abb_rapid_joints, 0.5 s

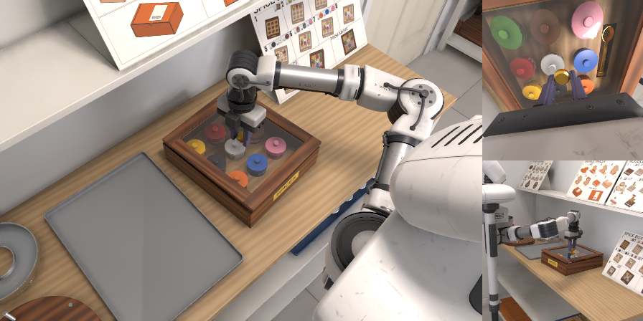R joints 77 104 -83 111 -72 91 -62, 663 -145 110, -1 3 -100, -99 -12 1, 27. Torso joints 562. Base. Camera 205 351 967, 39 -42 -82, -73 -68 1
MoveAbsJ [77.1,104.1,-82.7,111.2,-72.3,90.9,-61.8], vmax, fine, tool0;
g_MoveTo 27.4;
Set_torso [561.5];
Set_base [0.0,0.0,0.0];

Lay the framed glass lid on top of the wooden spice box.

MoveAbsJ [76.9,103.6,-83.3,110.1,-72.8,90.9,-62.7], vmax, fine, tool0;
g_MoveTo 0.0;
Set_base [0.0,-0.1,0.0];
